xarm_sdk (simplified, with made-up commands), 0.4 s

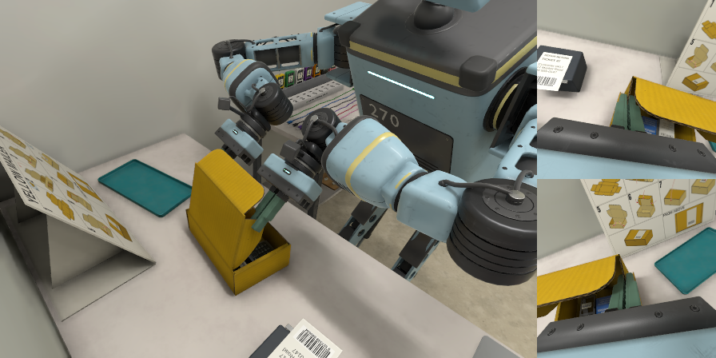R 551 -143 955, 80 0 -61, 0 -100 -1, 2. L 542 47 958, 77 10 -63, 13 -99 1, 2. Base. Camera 765 407 1380, -45 -66 -60, -84 55 3
right.set_servo_cartesian([551.3, -142.7, 954.5, -179.1, -52.7, -0.9])
right.set_gripper_position(13)
left.set_servo_cartesian([542.4, 46.5, 958.2, 179.4, -50.9, 7.9])
left.set_gripper_position(14)
base.move(0.0, 0.0, 0.0)

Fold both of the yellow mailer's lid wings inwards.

right.set_servo_cartesian([522.3, -141.4, 924.9, -175.6, -73.3, -4.4])
right.set_gripper_position(0)
left.set_servo_cartesian([516.1, 45.0, 926.9, 179.3, -74.1, 7.1])
left.set_gripper_position(25)
base.move(-0.2, 0.0, 0.0)
